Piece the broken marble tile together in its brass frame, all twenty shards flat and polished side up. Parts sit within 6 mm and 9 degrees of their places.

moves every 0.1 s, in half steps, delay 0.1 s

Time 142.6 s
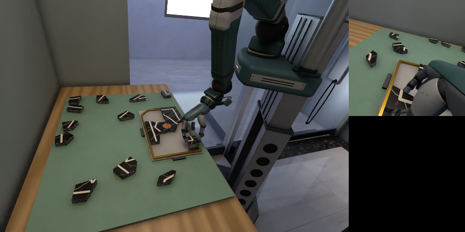C534 R528615383507588454401503490022t515521624i515570625m506544563e536484401

hold
R498500500503498497500
R496502499508498494500
R496504499508498492500t503511498m500501500
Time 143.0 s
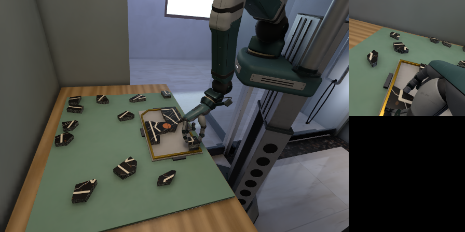C534 R528616383509589455401505490022t515521624i515570625m506544563e537482401

R498504500508498494500
R498506500505498497500
R500508500502498499500
R500510502t500511498
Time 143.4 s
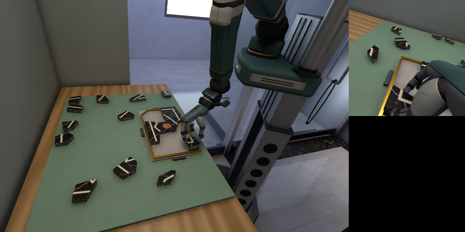C534 R527617383513591460401509489022t517521624i515570625m506545563e537481401

R500510500
R500506498
R500504498t500508499i501492499
Rt500503500i500497500
